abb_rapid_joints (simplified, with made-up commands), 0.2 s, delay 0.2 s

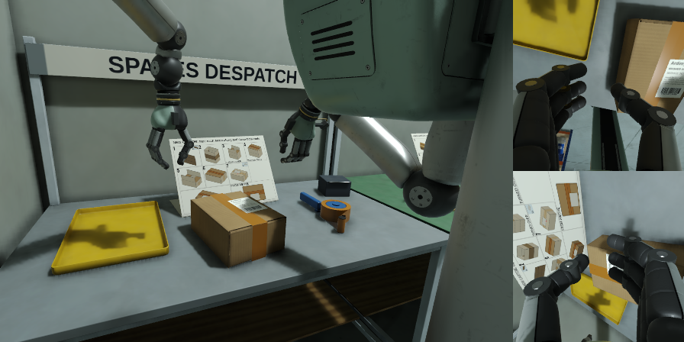R joints 3 0 -9 128 -13 -98 -164, 532 -156 1082, 53 5 -84, -84 -7 -54, 23, tips 0 -21 145, 23 19 147, 0 20 146, -23 19 147. L joints 108 28 -124 91 -63 15 -113, 577 191 1077, 1 -1 -100, 10 -100 1, 29, tips 0 24 145, 23 -22 146, 0 -22 147, -23 -22 147. Torso joints 903. Base. Camera -180 344 1247, 85 -47 -25, -47 -88 3
T_ROB_R: MoveAbsJ [2.8,-0.2,-8.6,127.5,-12.9,-98.0,-163.7], v10, fine, tool0;
T_ROB_R: g_MoveTo 22.6;
T_ROB_R: Set_thumb [0.0,-20.7,144.7];
T_ROB_R: Set_index [23.0,18.8,146.6];
T_ROB_R: Set_middle [0.0,19.6,146.4];
T_ROB_R: Set_ring [-23.0,19.0,147.0];
T_ROB_L: MoveAbsJ [107.5,28.3,-124.1,91.3,-63.2,14.5,-112.5], v10, fine, tool0;
T_ROB_L: g_MoveTo 28.8;
T_ROB_L: Set_thumb [0.0,24.1,145.0];
T_ROB_L: Set_index [23.0,-22.3,146.5];
T_ROB_L: Set_middle [0.0,-22.4,146.7];
T_ROB_L: Set_ring [-23.0,-22.3,146.7];
Set_torso [903.5];
Set_base [0.0,0.0,0.0];

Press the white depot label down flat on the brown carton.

Stop;
